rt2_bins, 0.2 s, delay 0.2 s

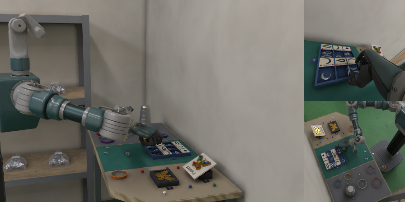R 583 -182 45, 37 -1 -93, 65 -72 26, 18, tips 17 24 107, 17 70 108, 6 44 74, -10 40 66, -21 39 60. Base. Camera -128 -1411 573, 48 85 -22, 87 -49 1

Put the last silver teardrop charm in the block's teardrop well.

0 104 143 125 121 145 160 207 128 128 128 128 128 128 128 128 128 128 128 128 128 128 128 128 128 128
